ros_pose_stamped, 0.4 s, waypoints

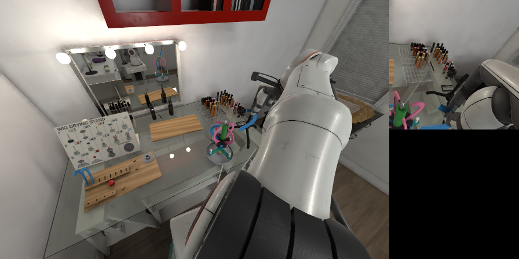R 395 -308 440, 15 8 -98, 78 -63 7, 0, tips 22 58 176, 24 77 178, 9 64 89, -14 61 79, -31 59 72. Base. Camera 17 128 802, 68 -25 -69, -34 -94 0
pose: {position: {x: 0.3953, y: -0.3075, z: 0.4398}, orientation: {x: -0.897, y: -0.432, z: -0.088, w: 0.004}}
gripper: {position: 0.0000}
thumb: {thumb_x: 0.0219, thumb_y: 0.0576, thumb_z: 0.1762}
index: {index_x: 0.0241, index_y: 0.0770, index_z: 0.1777}
middle: {middle_x: 0.0090, middle_y: 0.0639, middle_z: 0.0891}
ring: {ring_x: -0.0144, ring_y: 0.0609, ring_z: 0.0795}
little: {little_x: -0.0313, little_y: 0.0593, little_z: 0.0720}
base: {forward: 0.0000, left: 0.0000, turn_left: 0.000}

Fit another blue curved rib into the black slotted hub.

pose: {position: {x: 0.4361, y: -0.3106, z: 0.3461}, orientation: {x: -0.899, y: -0.430, z: -0.085, w: -0.003}}
thumb: {thumb_x: 0.0266, thumb_y: 0.0866, thumb_z: 0.1642}
index: {index_x: 0.0284, index_y: 0.0488, index_z: 0.1646}
middle: {middle_x: 0.0089, middle_y: 0.0639, middle_z: 0.0889}
ring: {ring_x: -0.0149, ring_y: 0.0606, ring_z: 0.0799}
little: {little_x: -0.0308, little_y: 0.0592, little_z: 0.0721}
base: {forward: 0.0001, left: -0.0006, turn_left: 0.000}
